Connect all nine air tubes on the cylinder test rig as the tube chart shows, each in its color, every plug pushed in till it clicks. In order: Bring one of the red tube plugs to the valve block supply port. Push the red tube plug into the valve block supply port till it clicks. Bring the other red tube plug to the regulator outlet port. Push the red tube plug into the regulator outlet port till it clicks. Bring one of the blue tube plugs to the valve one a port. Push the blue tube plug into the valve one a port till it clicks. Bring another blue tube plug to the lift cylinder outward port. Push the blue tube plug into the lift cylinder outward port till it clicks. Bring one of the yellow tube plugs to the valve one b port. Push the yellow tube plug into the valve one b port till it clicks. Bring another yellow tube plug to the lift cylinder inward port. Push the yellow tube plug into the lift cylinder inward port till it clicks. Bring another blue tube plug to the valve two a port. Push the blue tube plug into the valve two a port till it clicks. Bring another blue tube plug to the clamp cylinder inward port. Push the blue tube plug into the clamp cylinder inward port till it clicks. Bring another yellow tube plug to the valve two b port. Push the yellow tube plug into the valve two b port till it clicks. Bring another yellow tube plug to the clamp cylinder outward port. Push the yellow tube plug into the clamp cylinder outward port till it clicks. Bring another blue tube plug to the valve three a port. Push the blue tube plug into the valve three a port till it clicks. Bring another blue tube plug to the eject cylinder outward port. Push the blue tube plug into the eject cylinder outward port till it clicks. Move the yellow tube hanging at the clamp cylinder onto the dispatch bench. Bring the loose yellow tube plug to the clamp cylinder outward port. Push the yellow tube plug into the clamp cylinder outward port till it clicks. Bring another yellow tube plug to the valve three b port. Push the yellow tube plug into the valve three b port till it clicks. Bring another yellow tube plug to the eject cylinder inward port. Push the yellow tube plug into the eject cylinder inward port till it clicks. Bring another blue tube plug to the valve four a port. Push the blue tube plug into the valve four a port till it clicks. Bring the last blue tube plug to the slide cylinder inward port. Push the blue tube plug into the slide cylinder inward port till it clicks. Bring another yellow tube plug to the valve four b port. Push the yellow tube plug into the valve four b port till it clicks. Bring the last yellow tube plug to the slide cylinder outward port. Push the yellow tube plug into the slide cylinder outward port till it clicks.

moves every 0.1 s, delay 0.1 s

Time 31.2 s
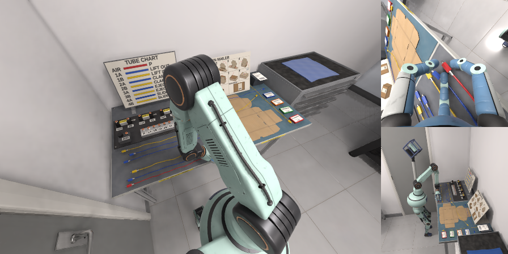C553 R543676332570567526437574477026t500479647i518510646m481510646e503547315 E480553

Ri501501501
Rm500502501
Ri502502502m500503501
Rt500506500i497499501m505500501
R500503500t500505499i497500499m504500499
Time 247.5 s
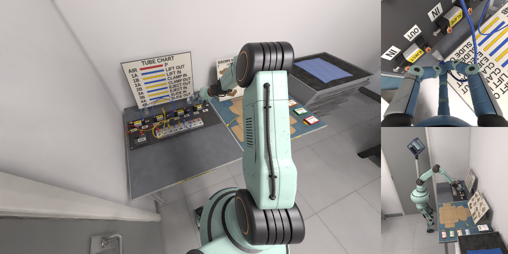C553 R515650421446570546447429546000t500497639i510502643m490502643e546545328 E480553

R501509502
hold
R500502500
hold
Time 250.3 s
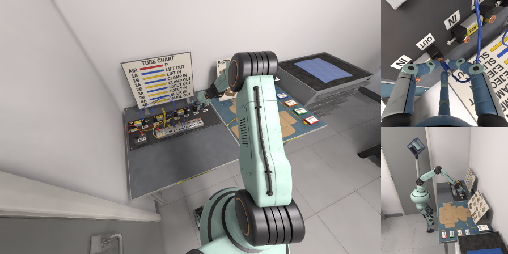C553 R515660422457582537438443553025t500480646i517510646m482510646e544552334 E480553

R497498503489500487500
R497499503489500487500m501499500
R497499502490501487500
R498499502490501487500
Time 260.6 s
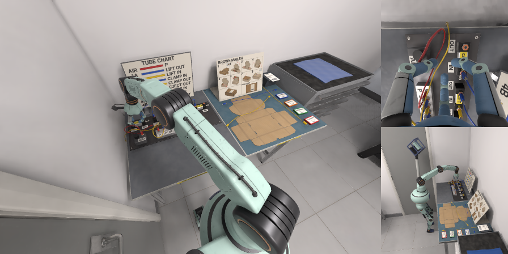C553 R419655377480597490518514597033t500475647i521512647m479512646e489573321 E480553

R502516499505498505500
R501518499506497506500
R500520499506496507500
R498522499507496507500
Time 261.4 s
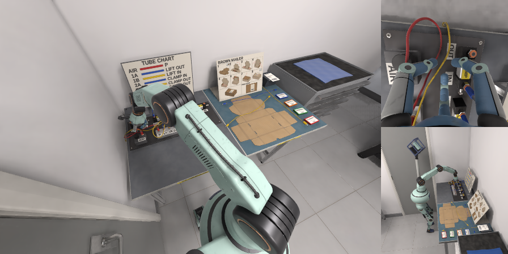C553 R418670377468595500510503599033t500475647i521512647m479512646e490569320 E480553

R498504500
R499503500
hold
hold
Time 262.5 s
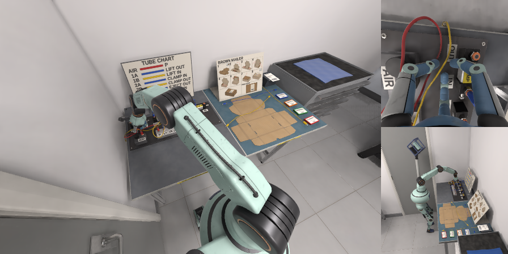C553 R417672377468595500510503599025t500480647i518510647m482510646e489572321 E480553

Rt500505500i495497500m504498500
R500500500t500505500i495497500m504498500
Rt500505500i495497499m504497500
Rt500505500i494497499m504497500
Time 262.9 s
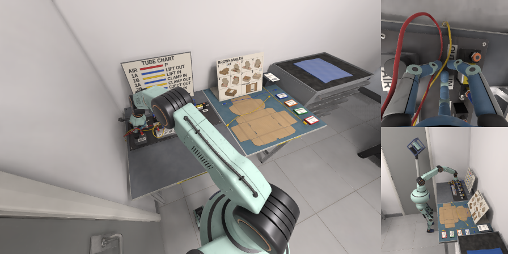C553 R417673377468595500510503599013t500486647i512507647m487508647e489572321 E480553

Rt500505500m504497500
Rt500506500i495497500m504498500
Rt500506500i494497500m505497500
R500499500t500507499i493496499m505497500
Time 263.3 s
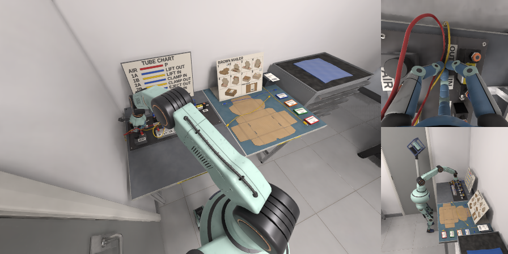C553 R417673377468595500510503599006t500491648i509505648m490506647e489572321 E480553

R500496500t500509498m506496499
R501492500t500504498i496498497m507496498
R502487500t500506497i493495496m505497497
R502483500t500519489i477486484m520488486
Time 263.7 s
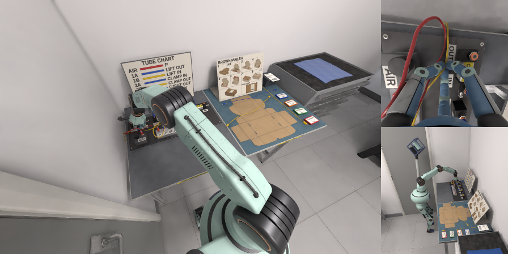C553 R417670377468595501510503599003t500492649i509506649m492505649e489571320 E480553

R502479500t500530479i464478468m533481470
R502478500t500536471i457474454m540477458
R502482500
R502488500i460476457m536478461
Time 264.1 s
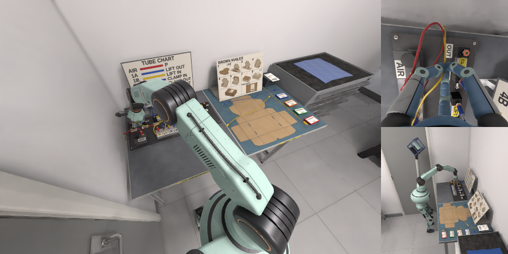C553 R418661377468595501510503599000t500496647i505504647m497504646e491566319 E480553

R501494500
R500497500
R500499500
Rm536477460
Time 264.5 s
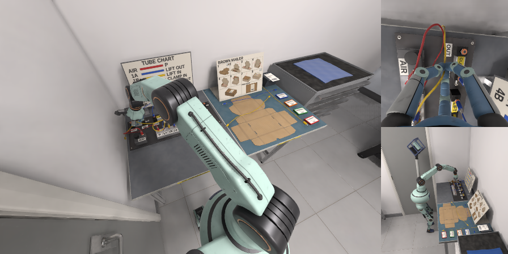C553 R419659377468595500510503599000t500495647i506504648m496504646e492564318 E480553

hold
hold
R500499500
R500493500
R501485500
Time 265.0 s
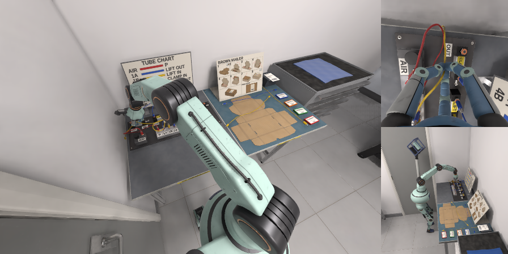C553 R419659377468595500510503599000t500495647i506504648m496504646e492564318 E480553

R502479500
R503476499
R504470499
R505467498
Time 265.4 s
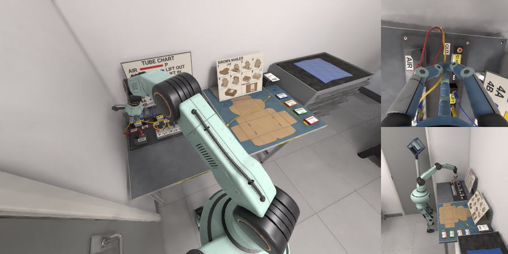C553 R420649376468595501510503599000t500495647i506504648m496504646e494559317 E480553

R507464497
R508462496
R510464495
R512464493
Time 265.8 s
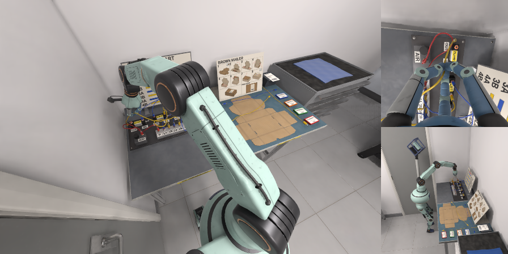C553 R423633375468595501510503599000t500495647i506504648m496504646e497550313 E480553

R514465489500499498500
R517469486500497496500
R520474482500496495500
R522478479500496494500
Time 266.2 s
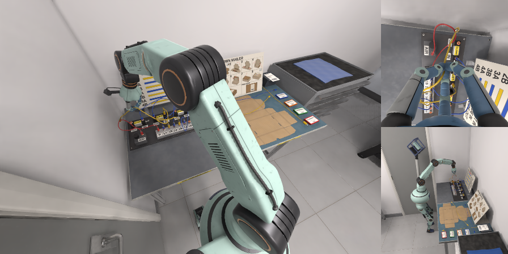C553 R429619370471596500508502600000t500495647i506504648m496504646e503540308 E480553

R524485476500496493500
R524491474500496494500
R525496472500496494500
R525500472500496493500
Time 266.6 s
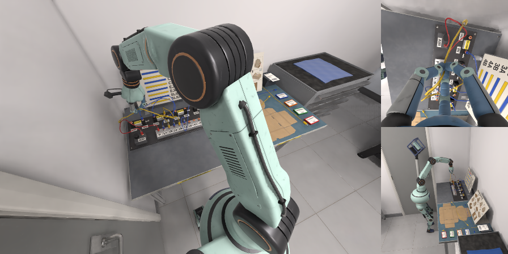C553 R440614358479598500502501600000t500495647i506504648m496504646e509530300 E480553

R524504471500495493500
R523508471500496494500
R524510471500496494500
R523512472500496494500
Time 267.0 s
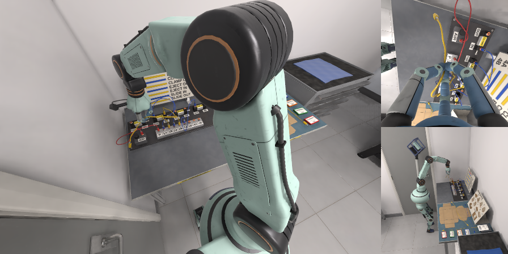C553 R451616346488599499496500600000t500495647i506504648m496504646e515523292 E480553

R521514473500497495500
R520515474501497495500
R518514476501497496500
R517514479500498497500
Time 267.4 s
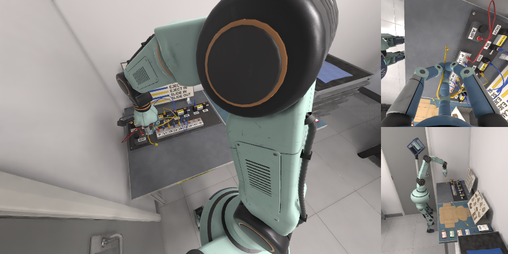C553 R460622334495600500491500600000t500495647i506504647m496504646e520519285 E480553

R514513484500498497500
R511512487
R508509491500499498500
R506506494
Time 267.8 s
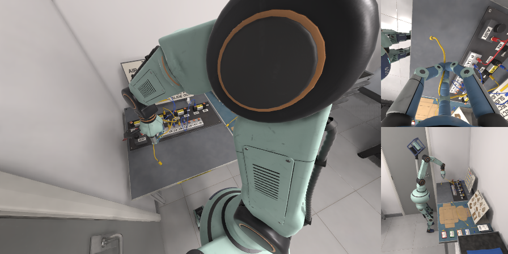C553 R465628327499600500488500599000t500495647i506504648m496504646e522517282 E480553

hold
R501501499
hold
hold
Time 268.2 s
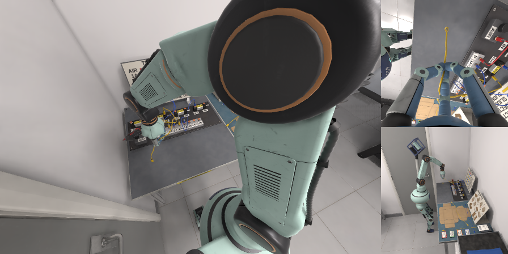C553 R466629326500600500488500599000t500495647i506504648m496504646e522517282 E480553

hold
hold
hold
hold
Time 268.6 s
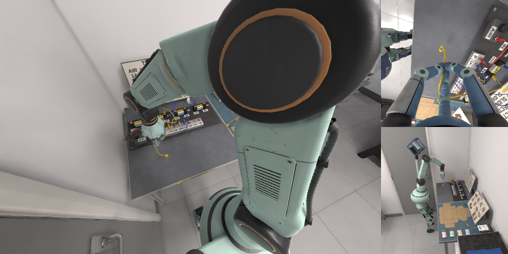C553 R466629326500600500488500599000t500495647i506504648m496504646e522517282 E480553

hold
hold
hold
hold
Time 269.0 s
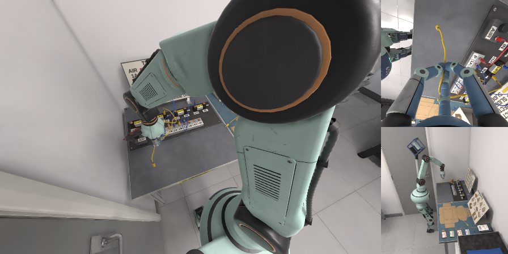C553 R466629326500600500488500599000t500495647i506504648m496504646e522517282 E480553

hold
hold
hold
hold
